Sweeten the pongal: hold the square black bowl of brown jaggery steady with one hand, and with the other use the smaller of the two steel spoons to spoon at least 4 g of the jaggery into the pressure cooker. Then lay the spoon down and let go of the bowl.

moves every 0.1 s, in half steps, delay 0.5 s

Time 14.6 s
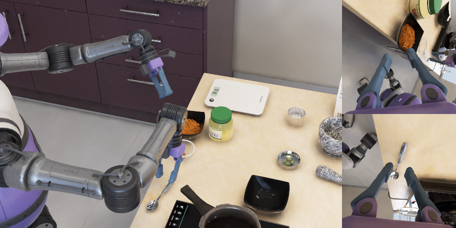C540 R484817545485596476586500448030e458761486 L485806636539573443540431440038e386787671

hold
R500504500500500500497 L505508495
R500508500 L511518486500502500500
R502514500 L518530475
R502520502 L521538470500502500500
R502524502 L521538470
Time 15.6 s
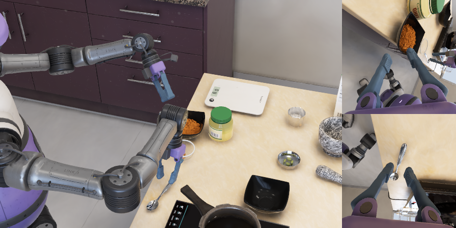C540 R484819545485596476586500448027e458762486 L488811632538573442540431439038e389788666

R500514500 L501504496
hold
R500502500
hold
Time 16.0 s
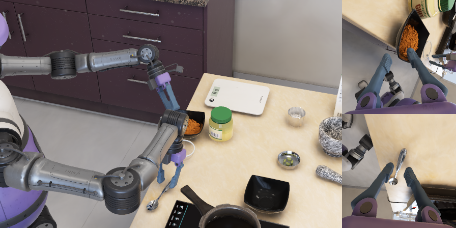C540 R484825546485596476586500448027e458765487 L491818627537573442539431439038e392788661

hold
hold
hold
hold
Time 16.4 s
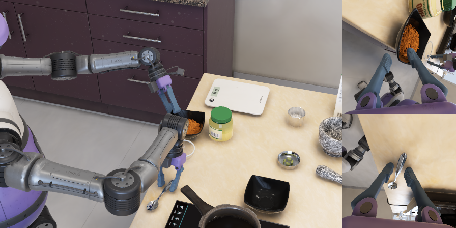C540 R484828545485596476586500448027e458765487 L492819626537573442539431439036e392788661

hold
hold
R500504500
R498506500
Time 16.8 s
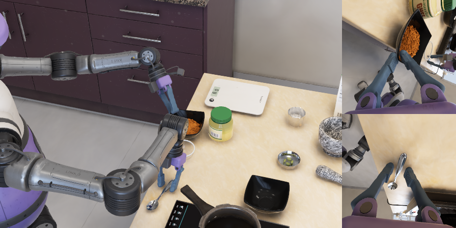C540 R484828545485596476586500448027e458765487 L492819626537573442540431439006e392788661

R498508498
hold
R498510498
R498510498500500500490
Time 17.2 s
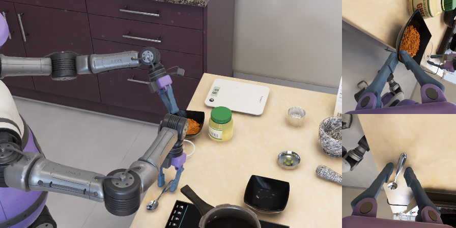C540 R484828545486596476586500448027e458766487 L492819626537573442540431439006e392788661

R498512498500500500490
R498512498500500502490
R498512498498500502490 L502500500
R498510498498500502491
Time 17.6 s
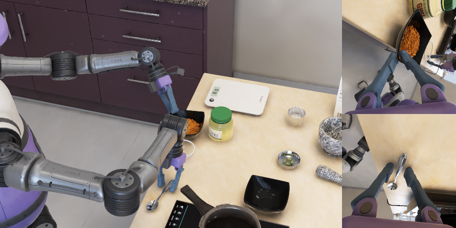C540 R484828545486596477586500448027e458766487 L492819626537573442540431439006e392788661

R497510497500500502492
R499510496500500502494
R499510496500500500494
R499512496498500500494
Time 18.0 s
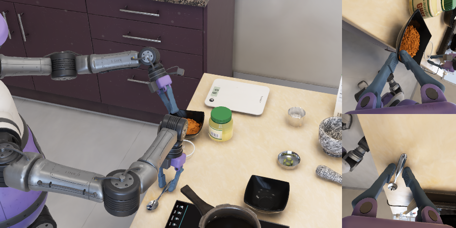C540 R484828545486596477586500448017e458766487 L492819626537573442540431439006e392788661

hold
hold
hold
R500502498
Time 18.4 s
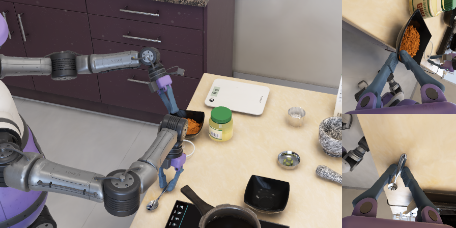C540 R484828545486596477586500448011e458766486 L492819626537573442540431439006e392788661

R498500498
R500490498
R500476500
R502462502
R499454504502498502500
R498452510503492505500
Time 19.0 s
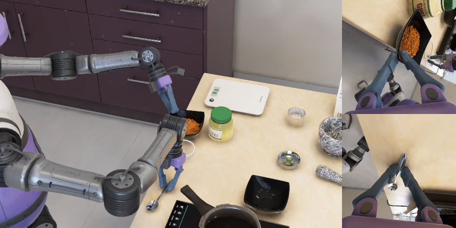C540 R484828545486596476586500448011e458766486 L492819626537573442540431439006e392788661

R496458516503484505500
R495470523505476505500
R493480529506470508500
R493486531508468508500
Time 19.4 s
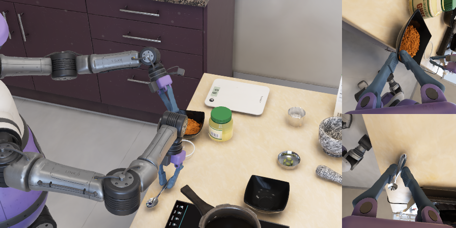C540 R484822545486596476586500449011e458763486 L492819626537573442540431439006e392788661

R493488533508466508500
R491490533508466510500e505480522 Le500500502
R491490533510466510500e505474524
R493488533510466508500
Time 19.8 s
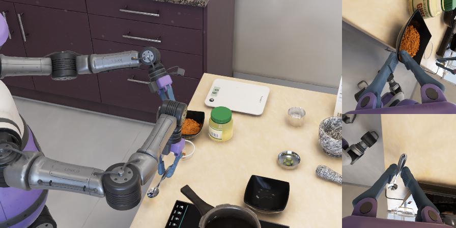C540 R483814550485596478592505462011e459761489 L492819626537573442540431439006e392788661

R493490531508466508500
R491490531508466508500
R491490533511466507500
R493488533511466507500
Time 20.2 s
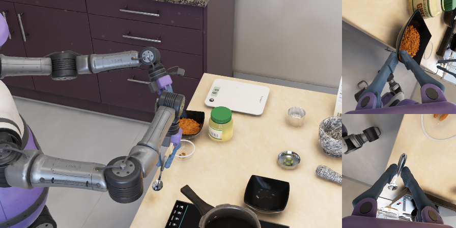C540 R482812557484597480598514487011e460757494 L492819626537573442540431439006e392788661

R493490531508466508500
R491490533509464506500
R491490533509466506500
R493488533509466506500
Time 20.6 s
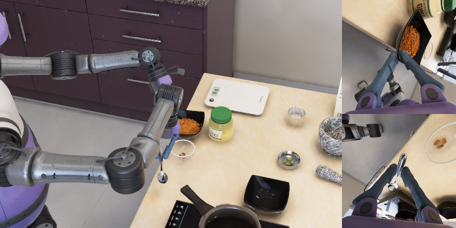C540 R480810563483597482598519511011e461757498 L492819626537573442540431439006e392788661

R493488531511466507500
R491488531511466507500
R491490533509466506500
R491490533509464506500
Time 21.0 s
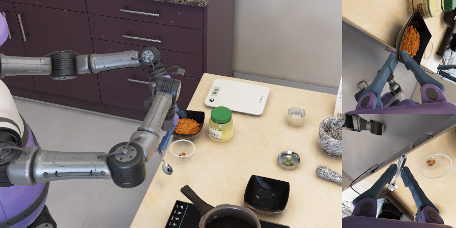C540 R478807571483597485588522541011e461757505 L492819626537573442540431439006e392788661

R493488531511464505500
R493488531511466505500
R493490533509466504500
R493490533509466504500
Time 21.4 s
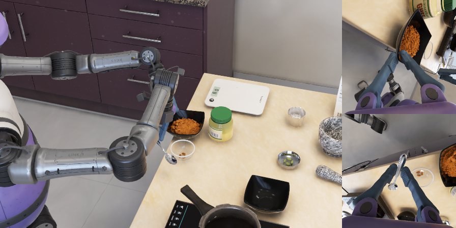C540 R476804578481597487573522565011e461757510 L492819626537573442540431439006e392788661

R493488533511466505500
R491488533511466505500
R491490533511466505500
R493490533511466505500
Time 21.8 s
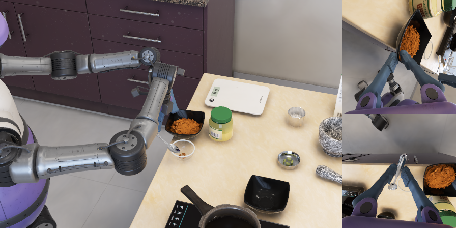C540 R474802586480597490552519583011e461756516 L492819626537573442540431439006e392788661

R493490531510466502500
R491488533510466502500
R491488531512466503500
R491490529512468503500
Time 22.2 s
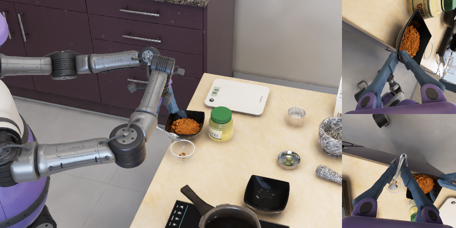C540 R472799593479598492527514595011e460756522 L492819626537573442540431439006e392788661

R494492525510474502500
R496494518506482501500
R497496512504488501500
hold
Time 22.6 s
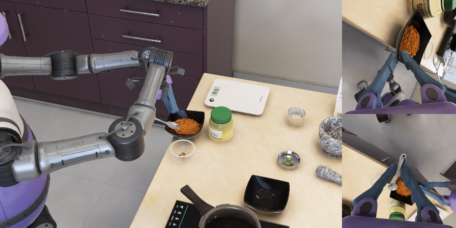C540 R471797600479597494501506600011e459755528 L492819626537573442540431439006e392788661

R500500502500498500500
hold
hold
R502502498499500506500
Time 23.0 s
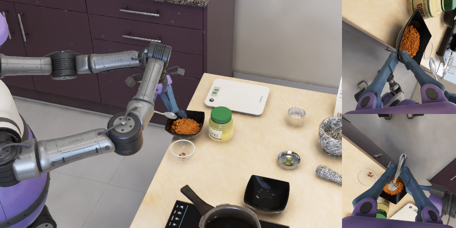C540 R469795605478597496484500599011e458755531 L492819626537573442540431439006e392788661

R504506499498500510500
R506516501496500516500e494498517
R508522502496500520500e492500527
R514528503496500520500e487508530
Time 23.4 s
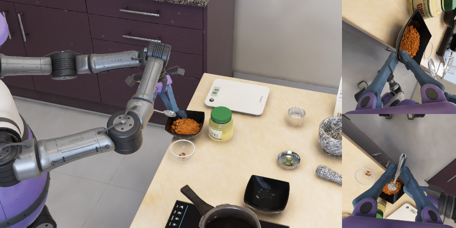C540 R469795605478597496481500598011e458755532 L492819626537573442540431439006e392788661

R516534504496500516500
R518534504498500510500
R518534502499500506500
R520528502500500500500
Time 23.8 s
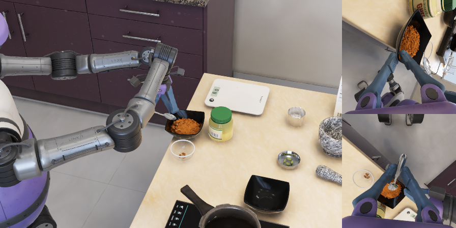C540 R471798606467594494481500598011e457756536 L492819626537573442540431439006e392788661

R521522505501500496500
R523520505502500492500
R523516505502500490500
R525512506503500486500
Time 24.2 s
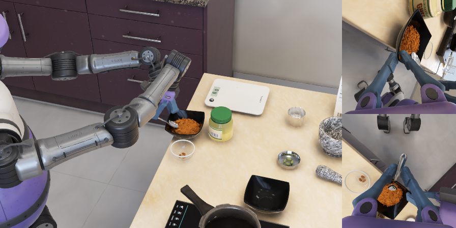C540 R474806606458590492481500598011e454759543 L492819626537573442540431439006e392788661

R525510506504500484500
R524508503504500482500
R522506503504500480500
R518506504505500479500
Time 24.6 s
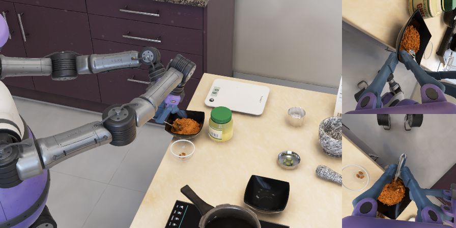C540 R479810607462592493481500598011e453760547 L492819626537573442540431439006e392788661

R512506503503502476500
R508506502504502474500
R504506501506500475500
R502506500506500475500
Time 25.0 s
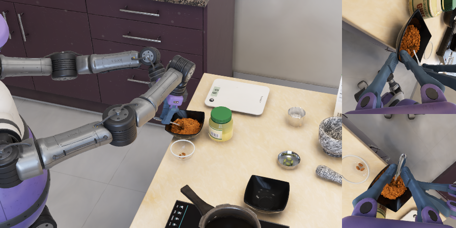C540 R485812608475597495481500598011e454760544 L492819626537573442540431439006e392788661

R500504500506500475500
R496500499506500475500
R494496499506500475500
R494494499503500476500
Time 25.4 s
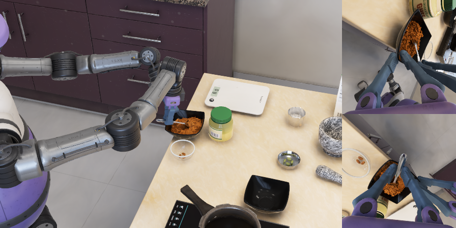C540 R486814609493600499481500598011e457758536 L492819626537573442540431439006e392788661

R492492498502500480500
R494494499503500486500
R498494498502500490500
R498496500
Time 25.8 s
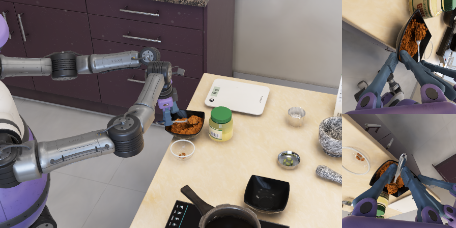C540 R486814609514599503481499598011e459756529 L492819626537573442540431439006e392788661

hold
hold
hold
hold
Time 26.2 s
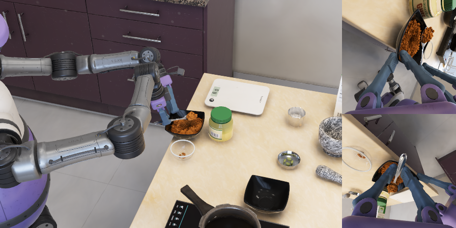C540 R485812608525597505481500598011e460754526 L492819626537573442540431439006e392788661

hold
hold
R503498495500502500500
R505494487500504500500
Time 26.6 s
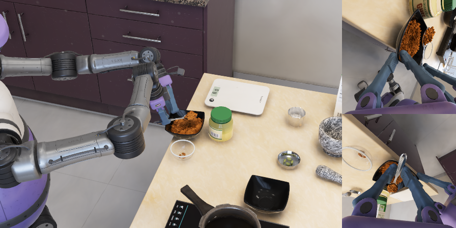C540 R484812608526597505481500598011e459754526 L492819626537573442540431439006e392788661

R508486473500508500500
R510482463500512502500
R515476450500516502500
R518472440500520502500
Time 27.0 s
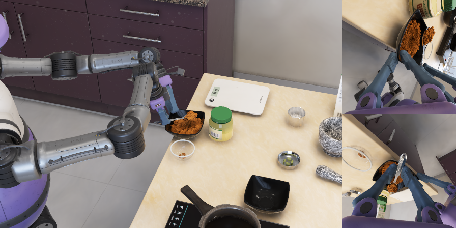C540 R485812608526597505482500598011e460754526 L492819626537573442540431439006e392788661

R520466431501522504500
R523466425501524504500
R524466421500524502500
R523468423500524502500
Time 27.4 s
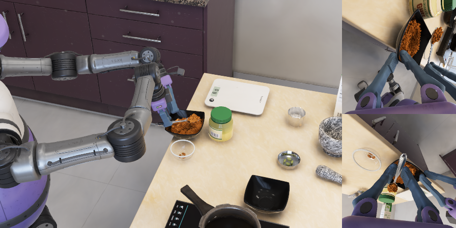C540 R486809602525597503489500599011e460752522 L492819626537573442540431439006e392788661

R524468421500526502500
R524470421500526502500
R524472421498526502500
R524474421498526502500
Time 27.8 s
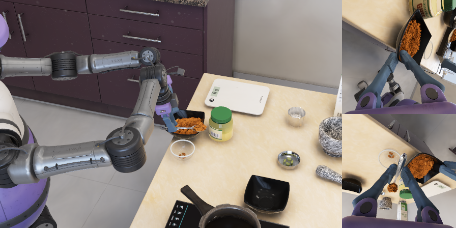C540 R492801584523597499508499600011e461749506 L492819626537573442540431439006e392788661

R524474421500526502500
R524476421500526502500
R524478419498526500500e485488456
R526478420498526500500
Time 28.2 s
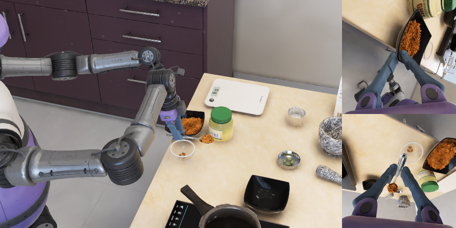C540 R497794566521598495528499596011e459747494 L492819626537573442540431439006e392788661

R524478419498526500500
R524478419498528500500
R524478419498528500500
R524482419498526500500
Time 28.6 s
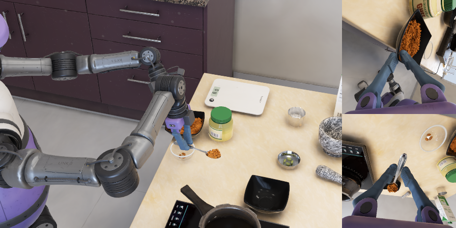C540 R503789548519598491547500589011e456745483 L492819626537573442540431439006e392788661

R525484417496526499500
R525484417497526497500
R526486420497526497500
R524490419498526498500
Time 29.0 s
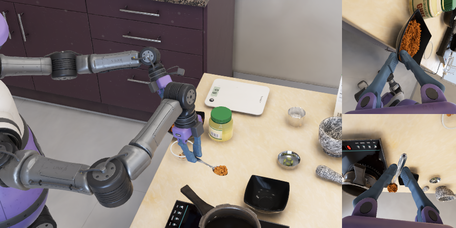C540 R507785533517598487562500578011e453745476 L492819626537573442540431439006e392788661

R523492425499524496500
R521492433502522492500
R516492446505518489500
R512494456507514485500
